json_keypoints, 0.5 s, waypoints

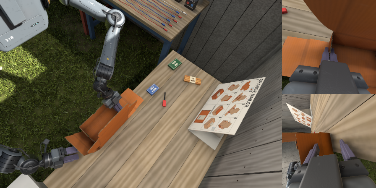R 635 -226 59, 47 77 -43, 0 -49 -87, 70. L 643 89 43, 71 0 -70, 1 -100 1, 6. Base. Camera 893 -191 1025, -21 41 -89, 77 63 10
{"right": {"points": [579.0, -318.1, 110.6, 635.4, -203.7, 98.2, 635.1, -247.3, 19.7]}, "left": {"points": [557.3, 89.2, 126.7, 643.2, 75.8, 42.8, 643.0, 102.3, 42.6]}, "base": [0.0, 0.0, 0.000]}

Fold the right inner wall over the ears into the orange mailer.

{"right": {"points": [580.7, -251.3, 130.8, 637.0, -138.8, 114.3, 636.9, -179.7, 42.3]}, "left": {"points": [554.0, 90.0, 119.4, 640.5, 80.0, 36.2, 640.4, 100.0, 36.1]}, "base": [0.1, 0.0, 0.000]}
